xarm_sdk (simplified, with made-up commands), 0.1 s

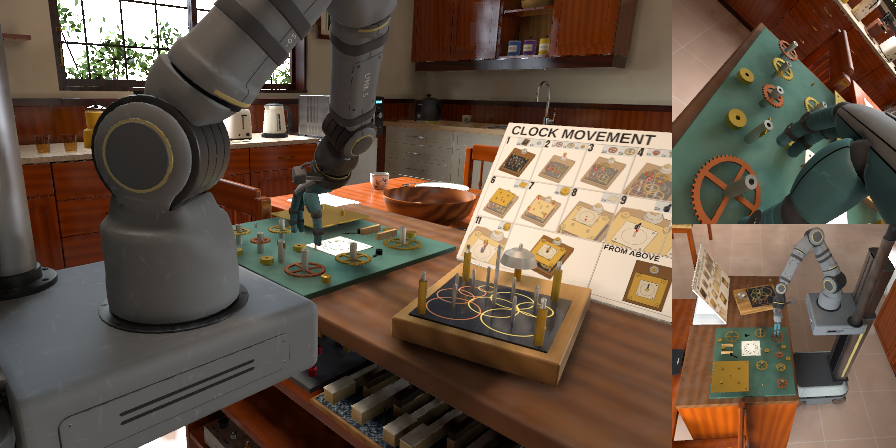R 379 172 85, 1 4 -100, 23 97 4, 65, tips 13 1 105, 20 78 106, 5 78 106. Base. Camera -146 -468 323, 66 71 -26, 74 -68 1
arm.set_servo_cartesian([379.3, 171.8, 85.0, 177.8, 0.0, 166.8])
arm.set_gripper_position(682)
arm.move_thumb(12.8, 0.6, 104.7)
arm.move_index(20.2, 77.9, 105.6)
arm.move_middle(5.1, 78.0, 105.7)
base.move(0.0, 0.0, 0.0)

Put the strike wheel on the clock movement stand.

arm.set_servo_cartesian([378.1, 174.1, 80.9, 177.6, 0.1, 167.6])
arm.set_gripper_position(677)
arm.move_thumb(12.8, 0.9, 104.7)
arm.move_index(20.2, 78.5, 105.4)
arm.move_middle(5.1, 77.8, 105.7)
